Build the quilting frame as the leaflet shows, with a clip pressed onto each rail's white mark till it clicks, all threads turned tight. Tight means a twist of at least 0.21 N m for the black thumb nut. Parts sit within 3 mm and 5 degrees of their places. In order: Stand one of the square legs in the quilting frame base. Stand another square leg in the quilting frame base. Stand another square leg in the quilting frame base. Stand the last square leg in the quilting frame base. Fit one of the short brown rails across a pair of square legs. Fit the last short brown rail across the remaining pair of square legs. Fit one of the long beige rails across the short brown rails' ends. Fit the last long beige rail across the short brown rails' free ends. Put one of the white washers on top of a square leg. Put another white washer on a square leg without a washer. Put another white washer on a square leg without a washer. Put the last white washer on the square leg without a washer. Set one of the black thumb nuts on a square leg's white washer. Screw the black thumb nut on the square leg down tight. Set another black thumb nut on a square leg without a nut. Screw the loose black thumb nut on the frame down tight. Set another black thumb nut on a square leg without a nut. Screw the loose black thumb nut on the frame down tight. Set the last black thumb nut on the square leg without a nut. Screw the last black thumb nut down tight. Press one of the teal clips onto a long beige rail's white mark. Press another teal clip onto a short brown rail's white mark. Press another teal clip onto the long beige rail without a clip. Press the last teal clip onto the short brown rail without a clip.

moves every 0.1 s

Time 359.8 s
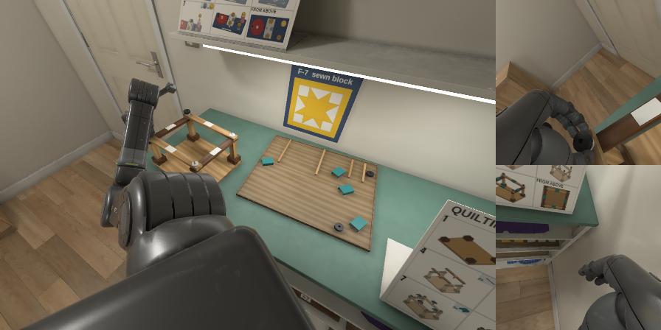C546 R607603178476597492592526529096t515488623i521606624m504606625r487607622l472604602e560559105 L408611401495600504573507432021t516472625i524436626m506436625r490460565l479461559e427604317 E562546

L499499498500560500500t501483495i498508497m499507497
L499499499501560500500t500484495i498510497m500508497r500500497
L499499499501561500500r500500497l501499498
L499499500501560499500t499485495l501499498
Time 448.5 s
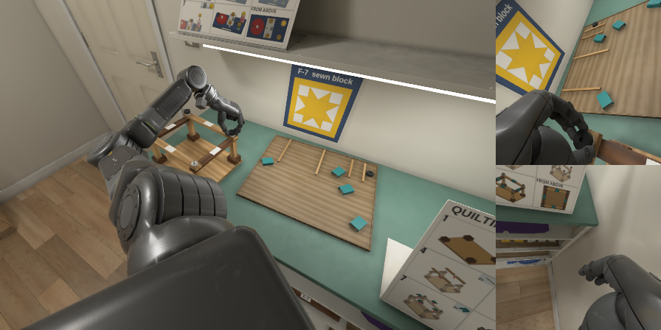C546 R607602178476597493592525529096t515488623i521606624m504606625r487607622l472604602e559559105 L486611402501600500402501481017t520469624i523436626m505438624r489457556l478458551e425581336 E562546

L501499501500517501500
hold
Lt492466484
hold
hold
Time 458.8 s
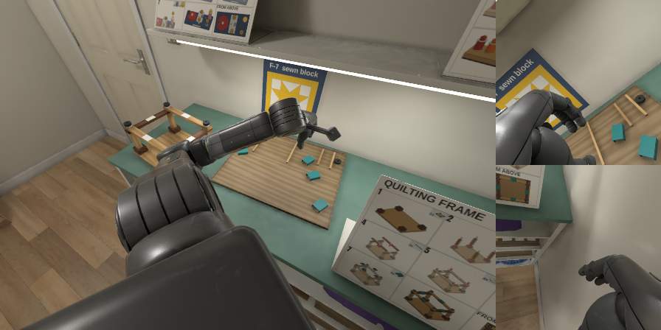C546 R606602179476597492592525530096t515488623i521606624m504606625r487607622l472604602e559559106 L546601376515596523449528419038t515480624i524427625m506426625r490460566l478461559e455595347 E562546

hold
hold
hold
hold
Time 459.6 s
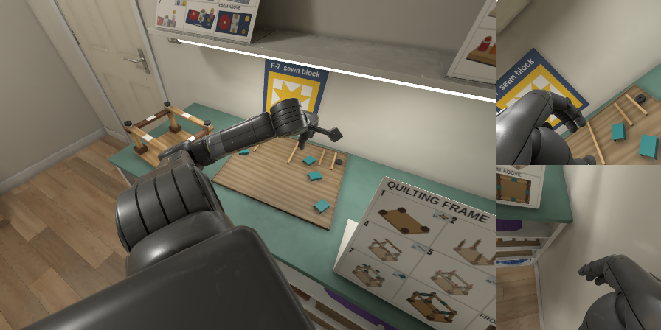C546 R607603178476597493592526529096t515488623i521606624m504606625r487607622l472604602e559559105 L547600375515596523448528419038t515480624i524427625m506426625r490460566l478461559e456595347 E562546

L510493505
L521488510499499501500
L535491517498499502500
L546499522497499502500
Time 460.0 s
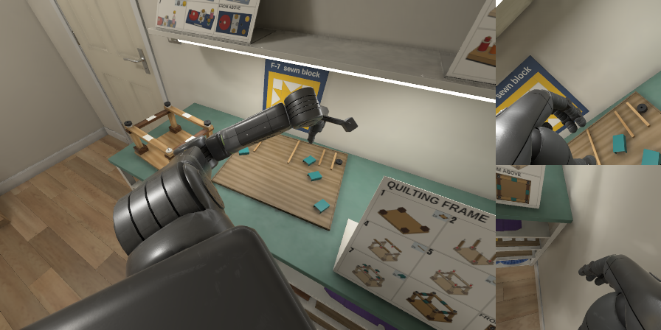C546 R607603178476597493592525529096t515488623i521606624m504606625r487607622l472604602e559559106 L554597378514597522449526418038t515480624i524427625m506426625r490460566l478461559e466594350 E562546

L551507524496498502500
L550513524496498502500
L548518523497498502500
L546523523497498501500
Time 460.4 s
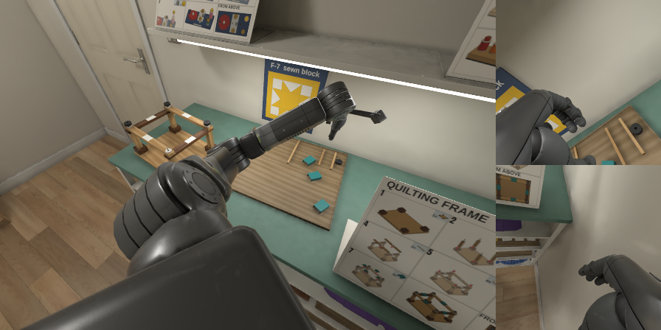C546 R606603178476597492592526529096t515488623i521606624m504606625r487607622l472604602e559559105 L574602387509598517450519416038t515480624i524427625m506426625r490460566l478461559e487595350 E562546

L543530521497498501500
L540536519497498502500
L533542516497498502500
L527547514497498501500
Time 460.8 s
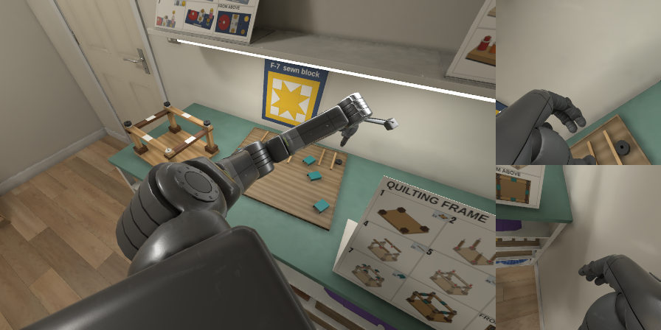C546 R606603178476597492592526529096t515488623i521606624m504606625r487607622l472604602e558559105 L591618395505599511452512413038t515480624i524427625m506426625r490460566l478461559e503595346 E562546

L519550510497498501500
L513549507498498501500
L507542504498499500500
L502533502499499500500
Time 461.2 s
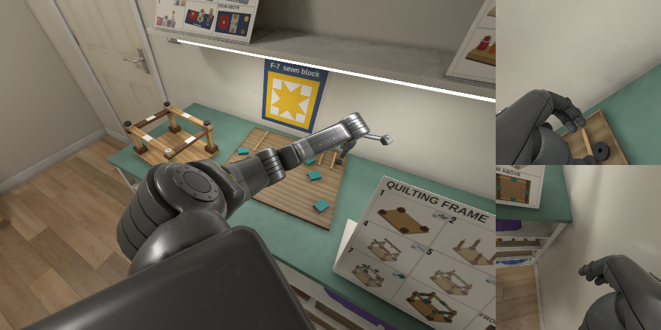C546 R606603178475597492592526529096t515488623i521606624m504606625r487607622l472604602e558559105 L596636398504600508454508412038t515480624i524427625m506426625r490460566l478461559e511597341 E562546

L499519501
hold
hold
hold
hold
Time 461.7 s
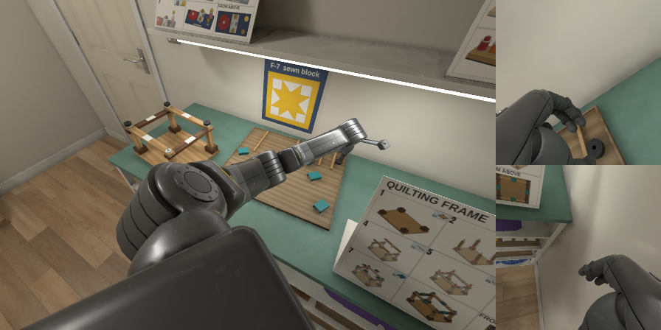C546 R606603178475597493592526529096t515488623i521606624m504606625r487607622l472604602e558559105 L596639398504600508454509412038t515480624i524427625m506426625r490460566l478461559e511598340 E562546

hold
hold
L498499500
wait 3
L500507500
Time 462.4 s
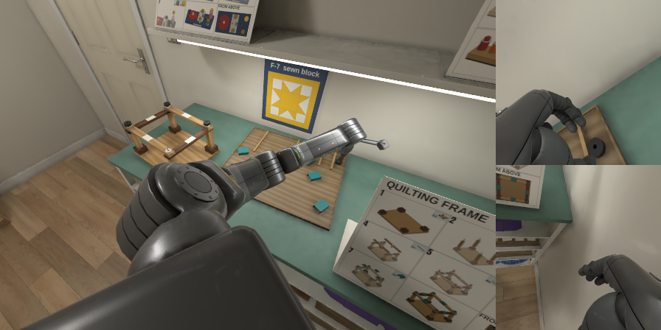C546 R606603178475597493592526529096t515488623i521606624m504606625r487607622l472604602e559559105 L596639398504600508454509412038t515480624i524427625m506426625r490460566l478461559e511599340 E562546

L501514500500501500500
L501517500
L500515500
L499512500
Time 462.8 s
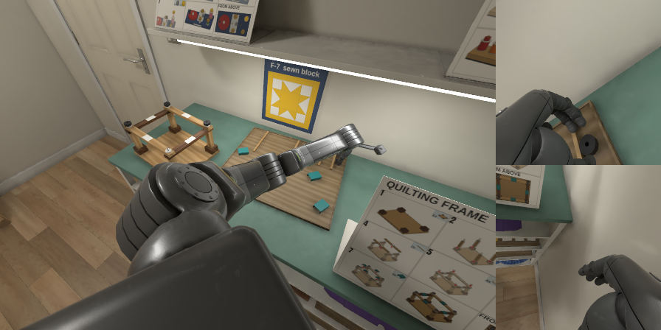C546 R606603178475597493592526529096t515488623i521606624m504606625r487607622l472604602e558559105 L596644398504600508453509412038t515480624i524427625m506426625r490460566l478461559e511600338 E562546

L499510500
hold
hold
hold
Lt500497500i500502500m500503500
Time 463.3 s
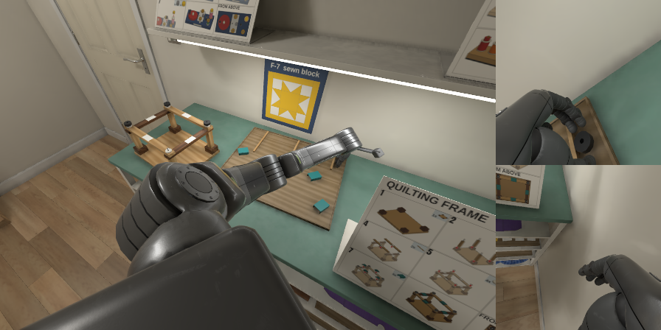C546 R606603178475597493592526529096t515488623i521606624m504606625r487607622l472604602e559559105 L596647398504600508453509412038t515480624i524427625m506426625r490460566l478461559e512600338 E562546

Lt500494500i500504500m500505500
Lm500505500
Lt500495500i500504500m500505500
Lt500496500i500504500m500505500
